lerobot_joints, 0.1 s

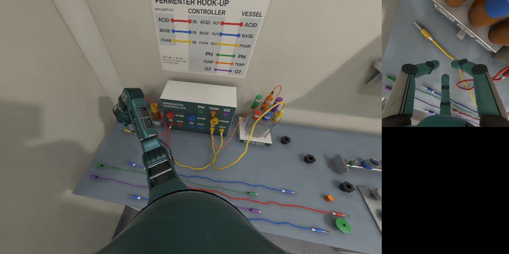R joints -25 45 76 32 -91 129, 573 294 103, 11 3 -99, -11 -99 -4, 29, tips 0 -23 153, 20 11 152, -20 12 152. Torso joints 657. Base. Camera 105 0 695, 61 -1 -79, -1 -100 0
{"j1.pos": -25.2, "j2.pos": 45.0, "j3.pos": 76.0, "j4.pos": 32.1, "j5.pos": -90.8, "j6.pos": 129.1, "grip.pos": 20, "thumb_x.pos": 0.0, "thumb_y.pos": -23.3, "thumb_z.pos": 152.5, "index_x.pos": 19.6, "index_y.pos": 11.3, "index_z.pos": 152.3, "middle_x.pos": -20.1, "middle_y.pos": 11.6, "middle_z.pos": 152.4, "t1.pos": 657.2, "forward.pos": 0.0, "left.pos": 0.0, "turn_left.pos": 0.0}

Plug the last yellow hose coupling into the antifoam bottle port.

{"j1.pos": -26.3, "j2.pos": 50.7, "j3.pos": 58.9, "j4.pos": 34.2, "j5.pos": -81.9, "j6.pos": 126.4, "grip.pos": 20, "thumb_x.pos": 0.0, "thumb_y.pos": -23.2, "thumb_z.pos": 152.5, "index_x.pos": 19.2, "index_y.pos": 11.5, "index_z.pos": 151.7, "middle_x.pos": -20.3, "middle_y.pos": 12.0, "middle_z.pos": 152.5, "t1.pos": 657.2, "forward.pos": 0.2, "left.pos": 0.0, "turn_left.pos": 0.0}
